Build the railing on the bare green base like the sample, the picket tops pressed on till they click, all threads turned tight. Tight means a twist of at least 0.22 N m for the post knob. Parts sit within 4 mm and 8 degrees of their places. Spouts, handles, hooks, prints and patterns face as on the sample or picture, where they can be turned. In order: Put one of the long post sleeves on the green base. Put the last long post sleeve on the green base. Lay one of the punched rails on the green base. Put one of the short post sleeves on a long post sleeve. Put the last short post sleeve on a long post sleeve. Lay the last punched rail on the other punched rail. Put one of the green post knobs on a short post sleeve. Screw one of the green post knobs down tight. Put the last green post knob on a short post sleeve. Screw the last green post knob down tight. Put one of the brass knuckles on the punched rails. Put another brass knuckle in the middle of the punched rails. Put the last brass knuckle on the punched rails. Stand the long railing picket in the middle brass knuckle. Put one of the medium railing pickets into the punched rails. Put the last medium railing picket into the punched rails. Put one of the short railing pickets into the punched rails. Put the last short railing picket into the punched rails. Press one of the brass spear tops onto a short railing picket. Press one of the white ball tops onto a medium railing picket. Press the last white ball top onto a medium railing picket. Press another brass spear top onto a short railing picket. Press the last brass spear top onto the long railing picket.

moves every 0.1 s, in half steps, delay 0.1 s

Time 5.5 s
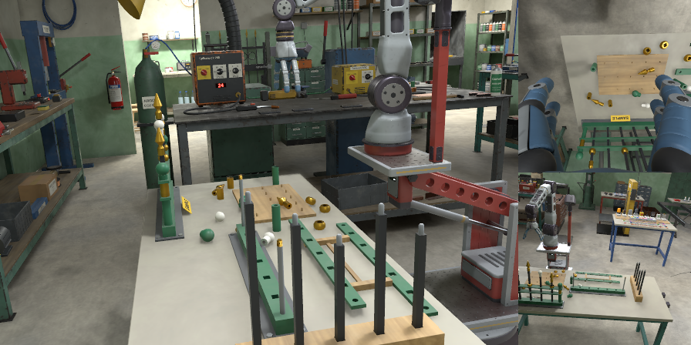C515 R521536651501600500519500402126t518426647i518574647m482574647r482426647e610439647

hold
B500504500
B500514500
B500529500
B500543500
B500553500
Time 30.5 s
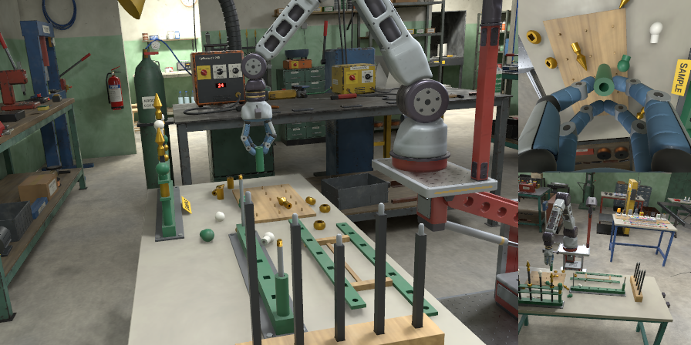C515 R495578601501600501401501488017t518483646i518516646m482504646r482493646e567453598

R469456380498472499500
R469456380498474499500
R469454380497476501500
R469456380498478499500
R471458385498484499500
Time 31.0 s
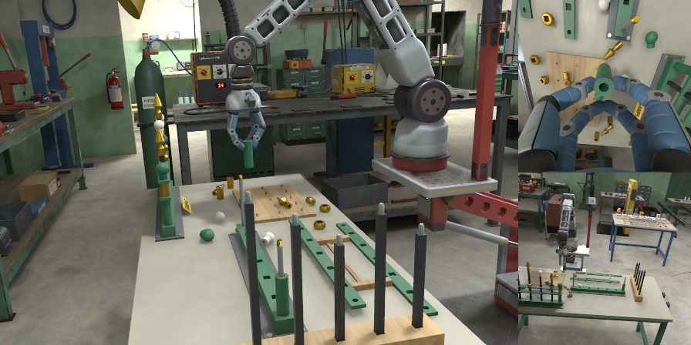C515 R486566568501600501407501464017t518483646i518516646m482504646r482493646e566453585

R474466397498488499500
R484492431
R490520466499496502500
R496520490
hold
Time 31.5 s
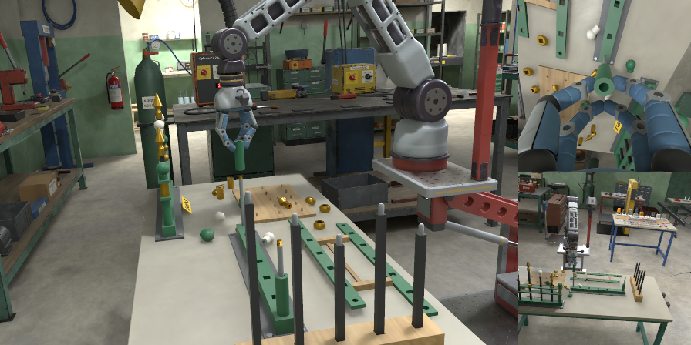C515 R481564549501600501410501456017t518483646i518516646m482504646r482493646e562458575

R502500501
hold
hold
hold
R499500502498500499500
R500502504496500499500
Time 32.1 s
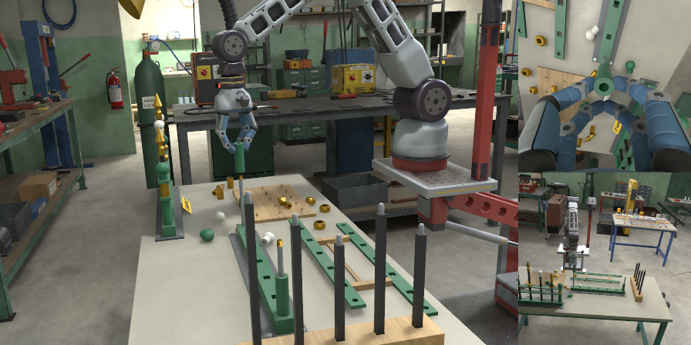C515 R481564548501600501410501456017t518483646i518516646m482504646r482493646e562458575

R500506506
R499508504
R499510502
R500508500
R500508500
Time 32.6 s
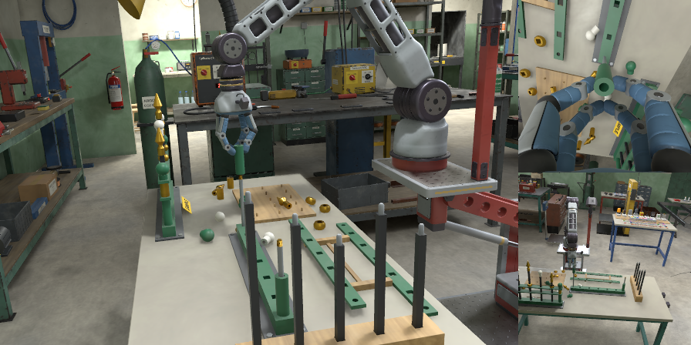C515 R481566549501600499410501456017t518483646i518516646m482504646r482493646e561458576

R500510500
R500510500
R500508500
R500508500
R500508500
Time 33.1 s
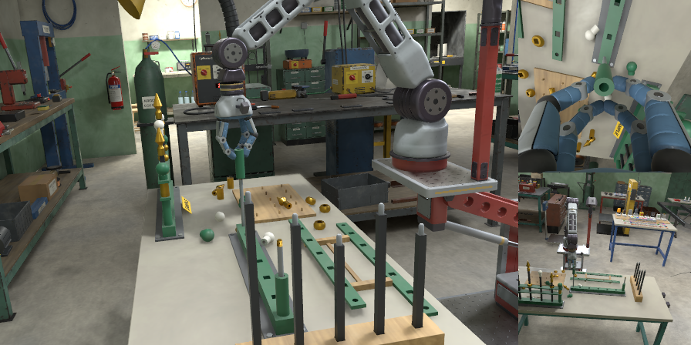C515 R481569549501600499410501456017t518483646i518516646m482504646r482493646e560459575

R500506500
R500502500
R500498500
hold
hold
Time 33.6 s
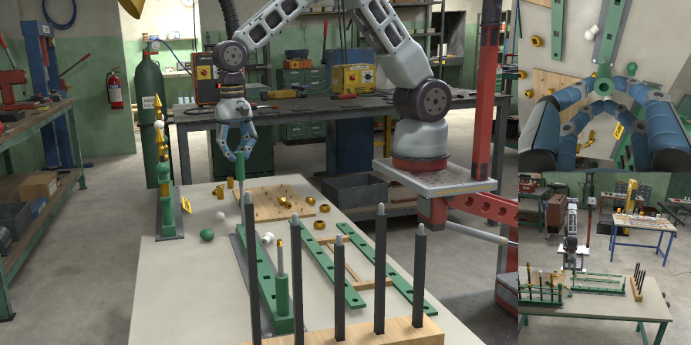C515 R481570549501600499410501456016t518483646i518516646m482504646r482493646e559459575

hold
hold
hold
R499498502
R499496502
R499494502
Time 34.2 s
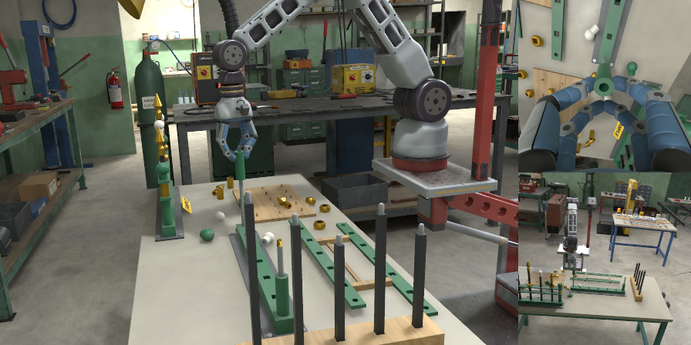C515 R481570549501600499410501456016t518483646i518516646m482504646r482493646e560459575

hold
R500500500
R500504500
R500506500
R500506500
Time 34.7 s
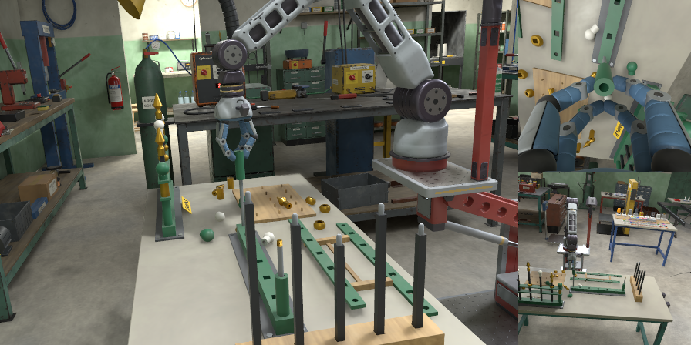C515 R481570550501600499410501456016t518483646i518516646m482504646r482493646e560459575

R500498500
hold
hold
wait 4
R500498500
R500494500
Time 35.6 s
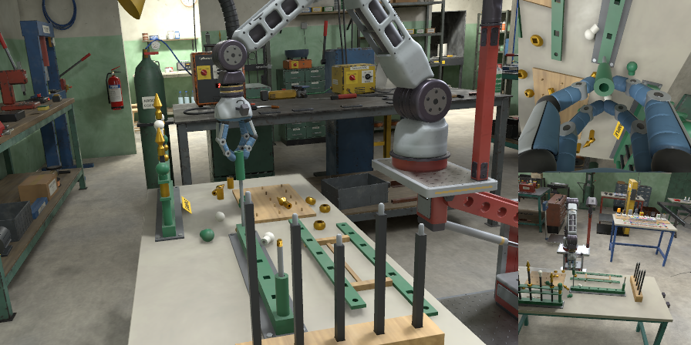C515 R481570550501600499410501456017t518483646i518516646m482504646r482493646e559459575

hold
hold
R499502497
R501506498
R500506500
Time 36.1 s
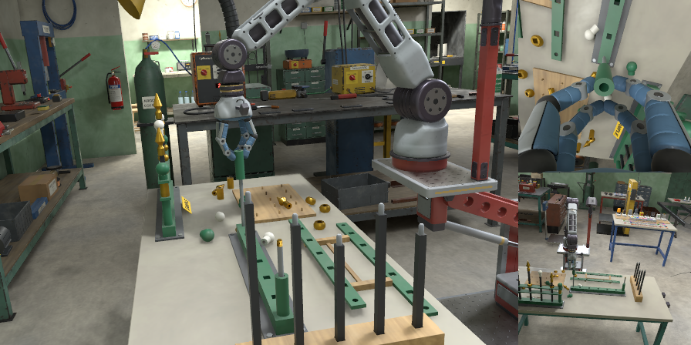C515 R481570549501600499410501456017t518483646i518516646m482504646r482493646e560459575

R499504502
R500504500
hold
hold
hold
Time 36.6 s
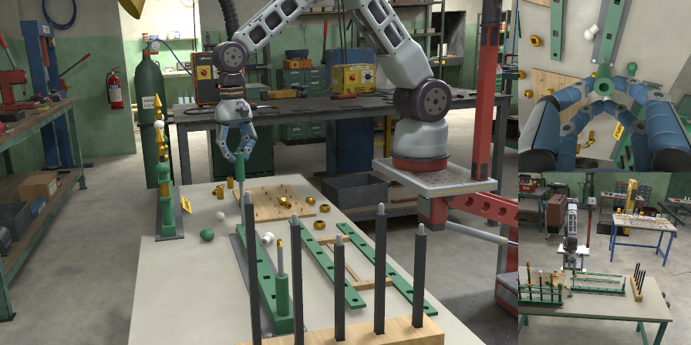C515 R481571549501600499410501456016t518483646i518516646m482504646r482493646e559460575

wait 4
R500520500
R500542500
R500562500
R500570500
R500576500
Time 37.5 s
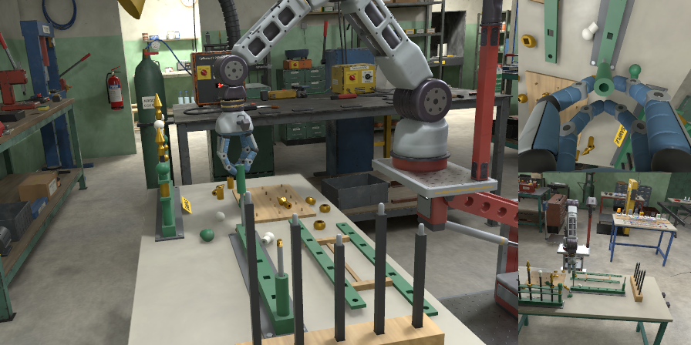C515 R481581549501600499410501456016t518483646i518516646m482504646r482493646e556462574

R500574500
R500570500
R500562500
R500546500
R500530500
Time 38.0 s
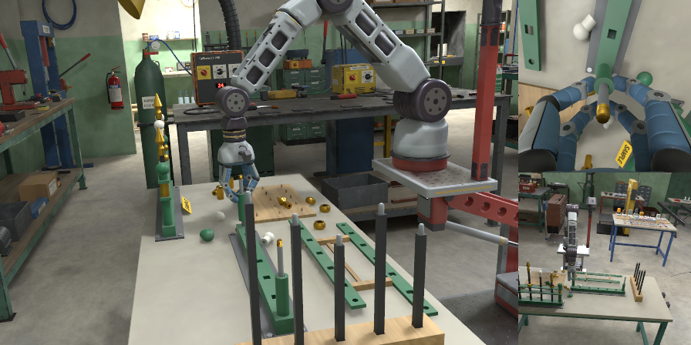C515 R481600549502600499410501456016t518483646i518516646m482504646r482493646e547470571

R500514500
hold
hold
Rt500515494i499478490m500479488r500521489
Rt500505500i499487496m500489495r500511496
Rt500484506i499511505m500518506r500483506
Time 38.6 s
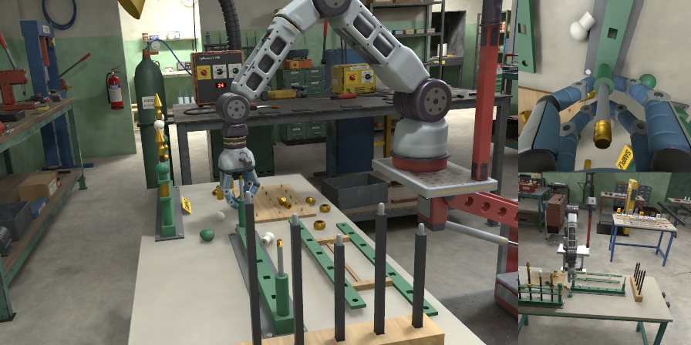C515 R481603549501600499410501456017t518483646i518516646m482504646r482493646e545472570

R500500500t500463505i500537506m500541507r500457506
Rt500453501i500550502m500563501r500446503
Rt500463496i500542497m500555495r500447495
Rt500477495i500529494m500536493
Rt500488496i500515495r500482495
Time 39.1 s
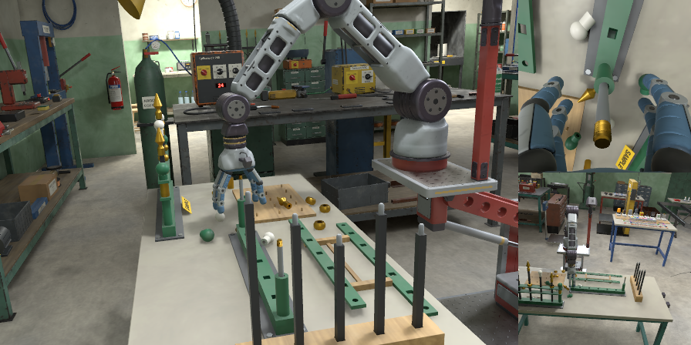C515 R481603549501600499410501456112t518435650i518563650m482563650r482437650e545472570

hold
Rt500496499m500502499
R500490500t500510500i500498500m500497500r500504500
R500476500t500514500i500494500m500493500r500508500
R500456500i500490500m500491500r500510500
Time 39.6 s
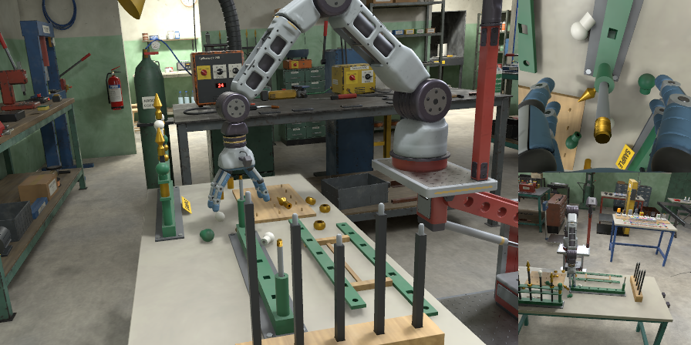C515 R481601549501600499410501456125t518431648i518572647m482572647r482428647e546472571

R500438500t500507499i500489499m500490499r500510499
R506424496t500505499i500489499m500490499r500510499
R517422485500502500500t500505500i500490500m500490500r500511500
R534446468500504500500t500504500i500490500m500490500r500511500
R554486453500506500500t500505500i500489500m500489500r500511500
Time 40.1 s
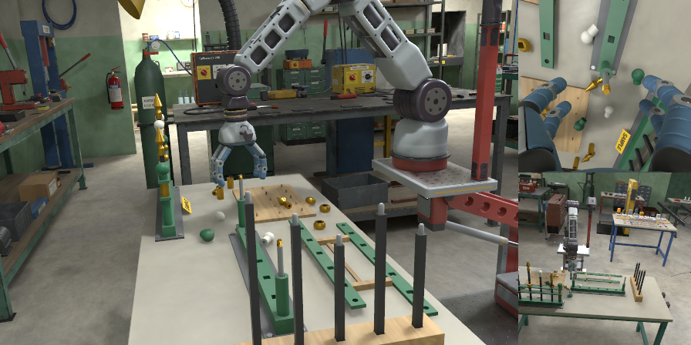C515 R483584547501600499410500457096t518444647i518556646m482556647r482445647e554464573

R564518442500508500500t500506500i500488498m500489499r500511497
R567532441500508500500t500507500i500488494m500489495r500512493
R564540442501510498500t500508500i500488489m500489490r500512489
R564542442501512498500t500508497i500489486m500489486r500511486
R564542442500514500500t500508494i500490490m500490489r500509491
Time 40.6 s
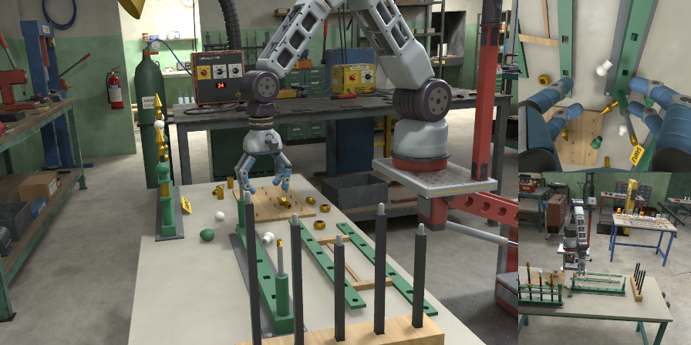C515 R500590531501600500406501465066t518454646i518537639m482538640r482464638e561461565

R564540442500514500500t500508491i500496495m500496494r500503495
R562540443500512500500t500509488i500497498m500496497r500503498
R562540443498512499500t500510490
R564542444498510499500t500507498i500496499r500504499
R564540444500510500500t500501504i500492497m500493497r500508497
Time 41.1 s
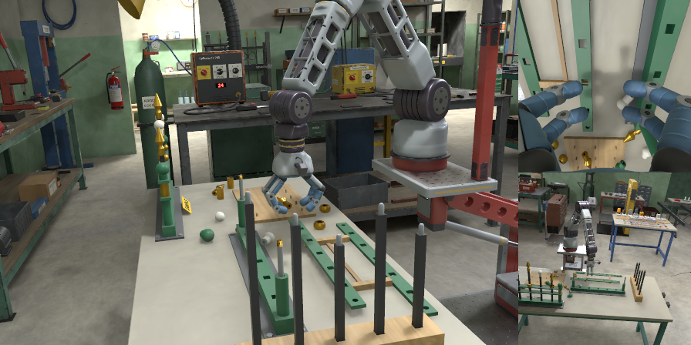C515 R517601516501600500403501477044t518469632i518529630m482530631r482471630e565463554

R555540449500508500500t500496502i500501500m500499500r500500501
R542544459t500500496i500502501m500501501r500498501
R528542474498502499500t500500496i500503501m500501501r500497501
R513538490t500504497i500495498m500494498r500505498
R503526499t500499499i500501500m500501500r500499500
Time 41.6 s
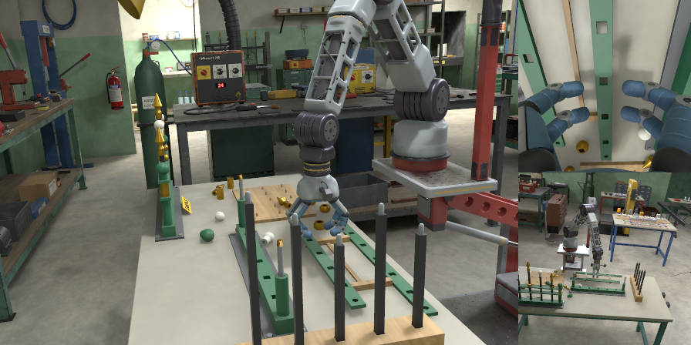C515 R529612505500600500402500481043t518469632i518528630m482528630r482472630e567469543

R499512502500500500500i500501500m500501500r500499500
Rt500501499i500504501m500504501r500496501
Ri500502501
hold
R499508497
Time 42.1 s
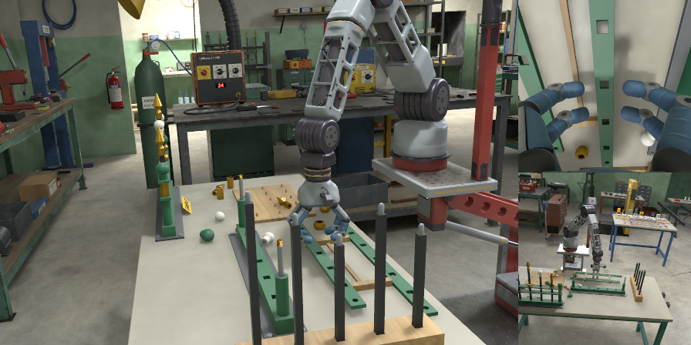C515 R529615505500600500402500481042t518470631i518529630m482528630r482472630e566471541

R499524497499500502500
R499536497
R501540498501500503500
R499538497
R500532500
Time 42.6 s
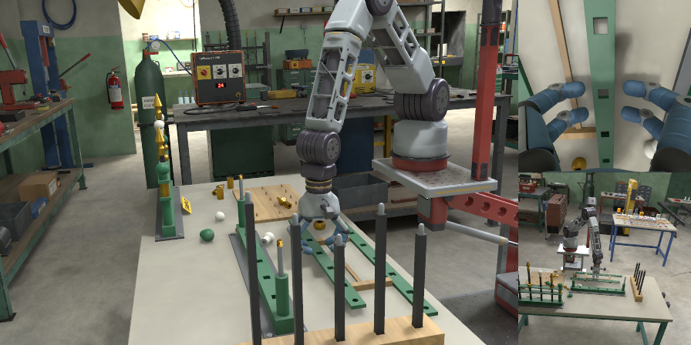C515 R529622505499600501402499481042t518471631i518529631m482528630r482471630e563475538

R500522500
hold
hold
Rt500503500i500498500m500499500r500501500
Rt500506500i500495500m500495500r500505500
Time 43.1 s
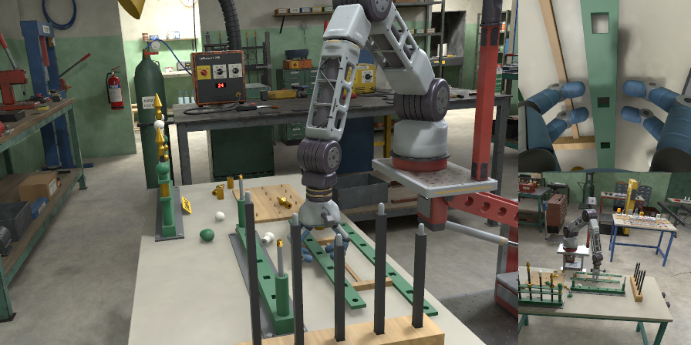C515 R529626505499600500402499481042t518471631i518529631m482528630r482471630e561478536

hold
Ri500495500r500505500
Rt500502500i500495500m500496500r500505500
Ri500495500m500496500r500504500
Rt500502500i500495500m500496500r500500501
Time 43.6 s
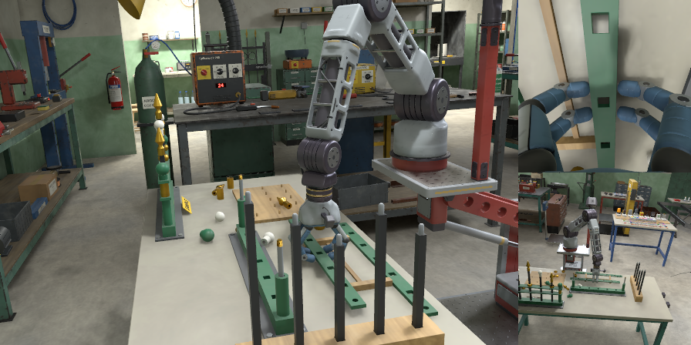C515 R529626505499600500402499481029t518477631i518522631m482523630r482477630e561478536

Rt500497500i500499500m500496500r500499500
Rt500503498i500494497m500494498r500507497
Rt500513494i500481489m500482490r500521489
Rt500521488i500470479m500471480r500531479
R500500500t500521487i500468476m500469476r500533476
Rm500469478r500532478
